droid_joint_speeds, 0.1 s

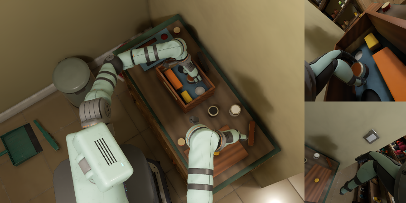R joints 139 46 -90 91 -110 97 -135, 475 -2 470, 0 0 -100, 100 0 0, 81, tips 13 -10 103, 18 89 104, 3 90 105. L joints 20 58 -5 86 111 -85 -29, 479 403 56, 2 1 -100, -58 82 0, 52, tips 12 -7 105, 18 -71 105, 3 -72 106. Torso joints 254. Base. Camera 273 -203 1615, 0 33 -95, 97 -24 -8

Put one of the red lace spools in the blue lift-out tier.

[0.00, 0.00, 0.00, 0.00, 0.00, 0.00, 0.00, 0.00, 0.000, 0.000, 0.000, 0.000, 0.000, 0.000, 0.000, 0.000, 0.000, 0.01, 0.04, 0.00, 0.03, 0.03, -0.02, 0.05, 0.35, 0.000, 0.000, 0.000, 0.000, 0.000, 0.000, 0.000, 0.000, 0.000, 0.000, 0.000, 0.000, 0.00]
